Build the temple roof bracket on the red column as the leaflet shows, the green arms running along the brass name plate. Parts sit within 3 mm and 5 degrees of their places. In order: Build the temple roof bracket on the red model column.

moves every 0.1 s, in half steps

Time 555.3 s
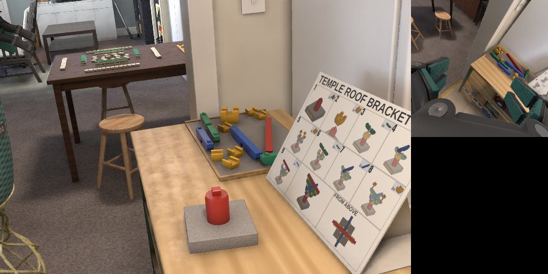C522 R368553565565558550568487428112e408457469

hold
B500500505
B500500519
B500500537
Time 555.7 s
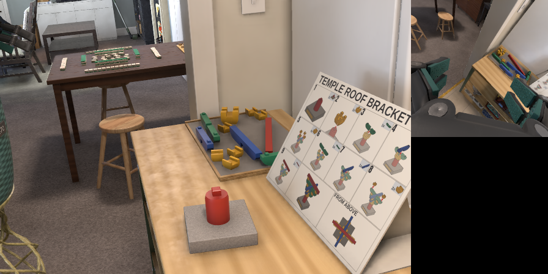C522 R365553566563558553571487431112e409457471

R499500503 B500500551
B500500560
R498500501 B500500564
B500500560
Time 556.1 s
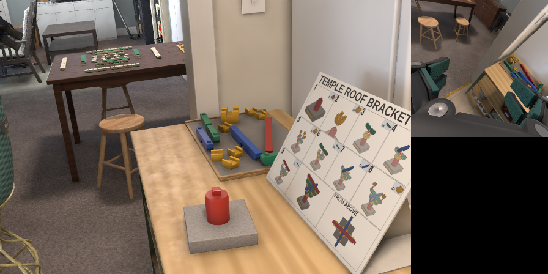C522 R351553574552558563582487444112e412457487

B500500550
B500500535
B500500517
hold
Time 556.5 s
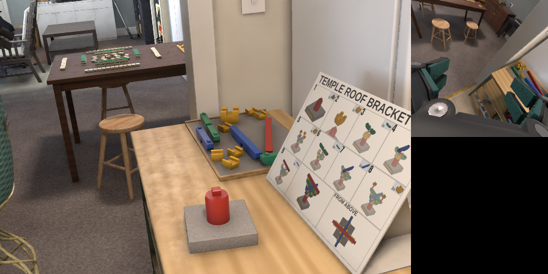C522 R344553576546558567587487452112e412457497

R502500499
R502500499
hold
hold
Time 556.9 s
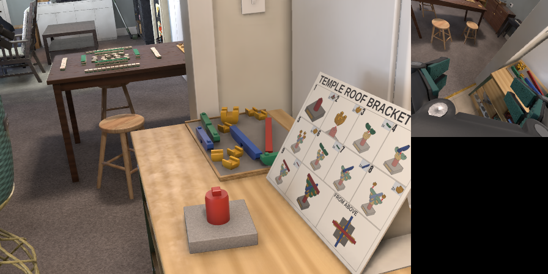C522 R344553576546558567587487452112e412457497

R517504503494502502500
R537508508487502502500
R563514515480502506500
R583518519475504510500
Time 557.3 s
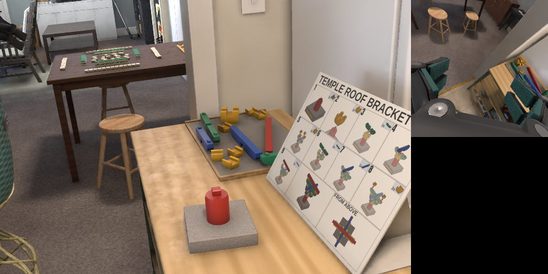C522 R354555578545566559586484452112e420461494

R598522523471502515500
R607526526470500520500e616578457
R613528527472498526500e622594451
R615528526477496530500e616602443
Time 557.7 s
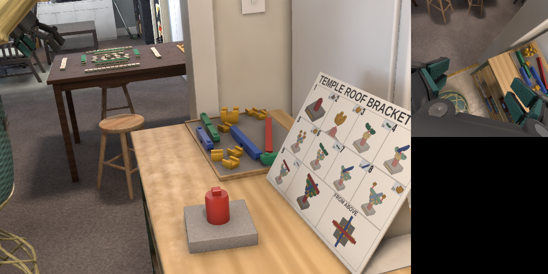C522 R378561584532584543589489456112e444477485

R612528525484496533500e608610438
R609528525488494535497
R608528528494492538500
R610528529500490536492
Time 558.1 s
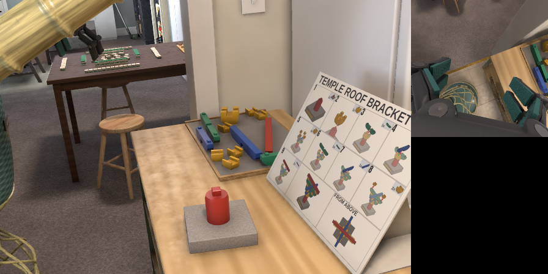C522 R403567590505593538592511461106e466502471

R611530528506490534500e569632438
R610530529511490534495e558634443
R610532529514490531500e546630447
R610532529519492528495e535628452
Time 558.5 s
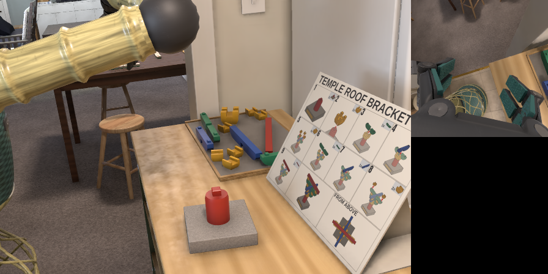C522 R427574596479587544589536471095e479531459

R608532530524494527500
R610532529526494524495
R610536529522492514500
R610538529517492503495
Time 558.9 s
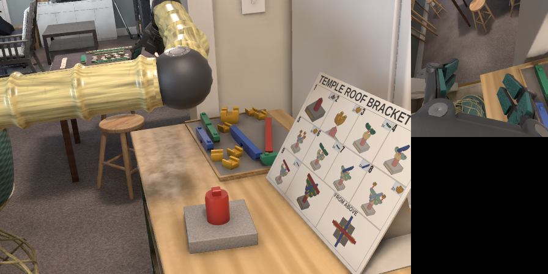C522 R452581602464575556583553483085e483556452

R608540530510492493500
R608542530505490487495
R608542530502492482500e498522536
R607546529499494477495e497514541
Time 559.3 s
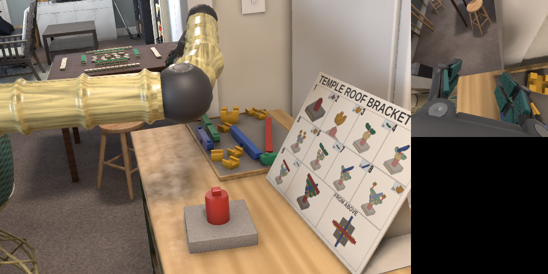C522 R476591608467576556589545491074e483564456

R604550528494496473500
R603554527489500469500
R598562527482502466500
R595566525478502464500
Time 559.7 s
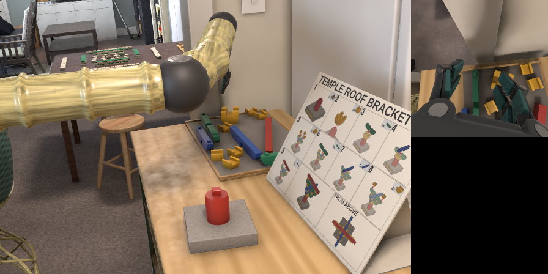C522 R499604613484587547596524489071e481563467

R577570520476502465500
R557570512479500469500
R532556507483498475500
R512540504488498482500
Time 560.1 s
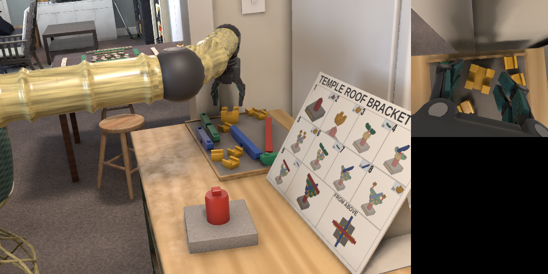C522 R509618615499593535599506489071e479561479

R501520502492500488500
hold
hold
R498498501
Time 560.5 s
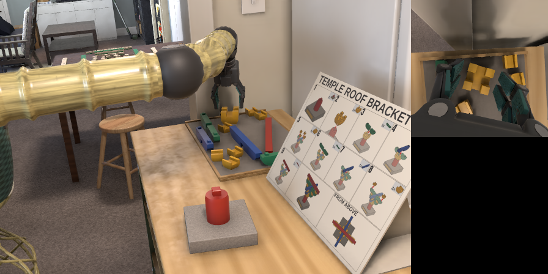C522 R510620615503595532599500488071e479560480

hold
hold
hold
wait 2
R501508494
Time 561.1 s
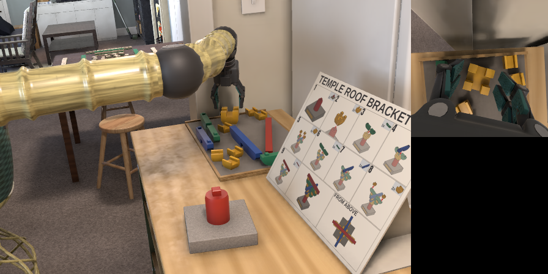C522 R509620616503595532599500488071e479560481

R503518486499502498500
R502530489
R501534497
R500532500
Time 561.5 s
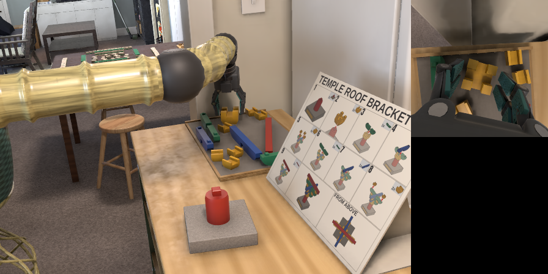C522 R510625614504595532599499488071e479562479

R500524500
R499514498
R499506498500500500478
R500500500
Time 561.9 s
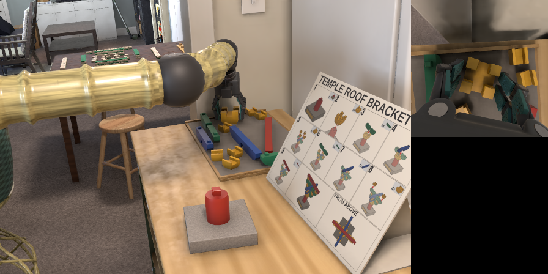C522 R510630614504595532599500488069e479564479

hold
hold
R498496501
R499482498
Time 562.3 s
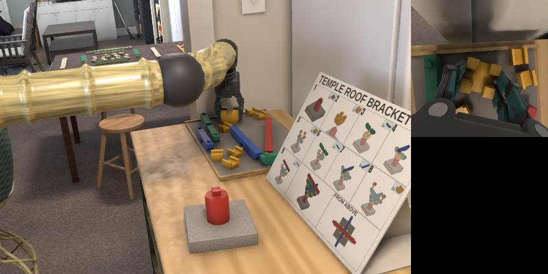C522 R510629614504595532599500488057e479564479

R498464494
R496448473
R496440447
R492442418499502503500
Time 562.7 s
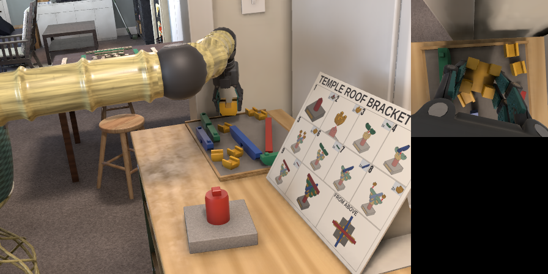C522 R509618606505595532599499487057e480558472

R489446399499506503500
R488454387498514501500e510470384
R489460384498524501500e505474383
R489468381498532501500
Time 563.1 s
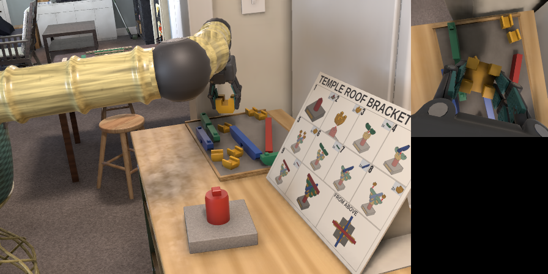C522 R506609581509595531596499473057e483551448

R490470379498540501500
R490472379498542501500
R490474379498542501500e482474391
R487478378499544503500e477480392
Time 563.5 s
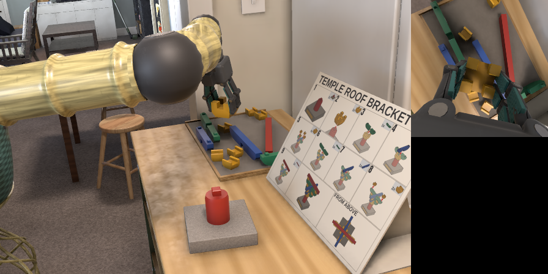C522 R504604558517595528586499448057e480544423

R489478377498544501500e473484397
R489480377498544501500e468482400
R490482379498544501500e464482401
R488484380498544501500e461486403
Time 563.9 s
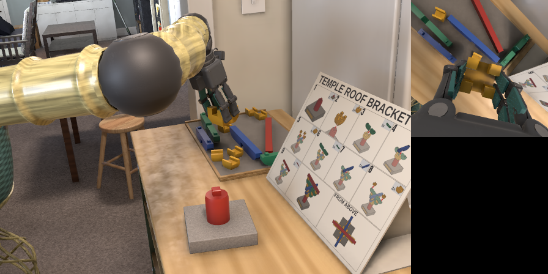C522 R501599528526594520561500421057e473540400

R489486377498544501500e456490404
R489488377498544501500e453496406
R489488377498544501500e450500408
R489490377498542501500e446504414
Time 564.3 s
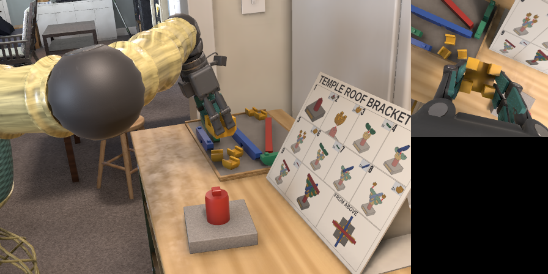C522 R499596502531594511533501405057e462539379

R489492377498538501500e440506412
R488496375497530499500e434514410
R487498378497522499500
R487502378498514501500
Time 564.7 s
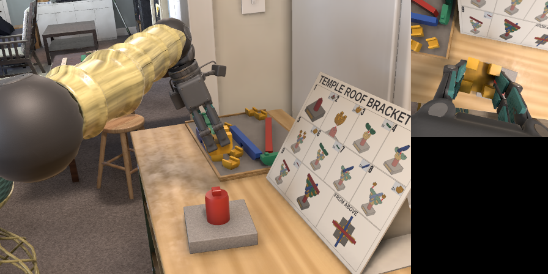C522 R496596475533594505513500401057e448542359

R488506383
R490514403
R493522425
R497528456
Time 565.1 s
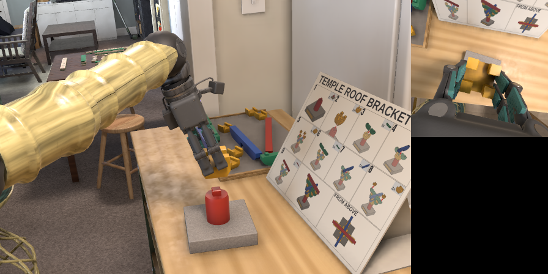C522 R494600455532595504512500401057e431548343

R498530482
R499520496
hold
hold
